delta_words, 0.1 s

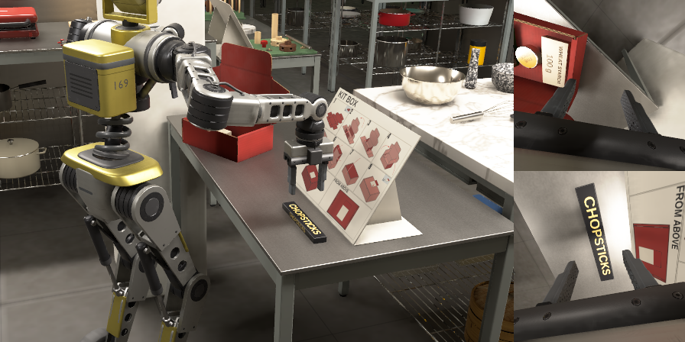R 138 678 1494, 0 100 0, 94 0 34, 66. L -234 645 2138, 12 99 1, -75 8 65, 67. Base. Camera 1583, 1 39 92, 100 -2 0

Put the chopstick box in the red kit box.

R down 11 near 1 tipaway 0 L right 0 B500500500
